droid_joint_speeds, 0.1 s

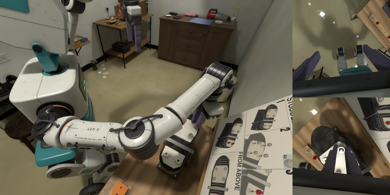R joints 109 38 -96 57 -80 102 -150, 577 -335 169, 0 0 -100, -18 -98 0, 22. L joints 154 4 -134 58 -22 104 -143, 433 81 387, 0 0 -100, 0 -100 0, 128. Torso joints 206. Base. Camera 251 -575 660, 25 67 -70, 93 -36 0

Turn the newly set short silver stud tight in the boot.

[0.00, 0.00, 0.00, 0.00, 0.00, 0.00, -0.02, 0.83, 0.00, 0.00, 0.00, 0.00, 0.00, 0.00, 0.00, 0.00, 0.000, 0.000, 0.000, 0.00]
